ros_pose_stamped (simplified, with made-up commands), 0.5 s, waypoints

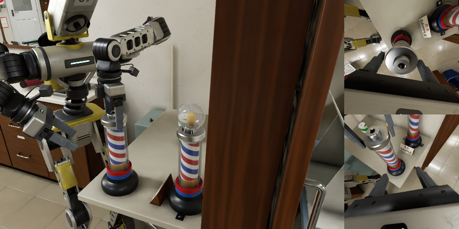R 446 -189 1037, 24 66 -71, 94 -34 1, 76. L 439 -51 1053, 0 0 -100, 98 -19 0, 88. Base. Camera 1098 -396 1399, -68 60 -42, 66 75 0
right_pose: {position: {x: 0.4455, y: -0.1889, z: 1.0366}, orientation: {x: -0.756, y: -0.532, z: -0.315, w: 0.217}}
right_gripper: {position: 0.0757}
left_pose: {position: {x: 0.4387, y: -0.0509, z: 1.0530}, orientation: {x: 0.771, y: 0.636, z: 0.001, w: 0.001}}
left_gripper: {position: 0.0882}
base: {forward: 0.0000, left: 0.0000, turn_left: 0.000}

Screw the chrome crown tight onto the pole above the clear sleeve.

right_pose: {position: {x: 0.4450, y: -0.1889, z: 1.0371}, orientation: {x: -0.756, y: -0.532, z: -0.315, w: 0.217}}
left_pose: {position: {x: 0.4382, y: -0.0511, z: 1.0524}, orientation: {x: 0.960, y: 0.280, z: 0.001, w: 0.002}}
left_gripper: {position: 0.0732}
base: {forward: -0.0004, left: 0.0000, turn_left: 0.000}
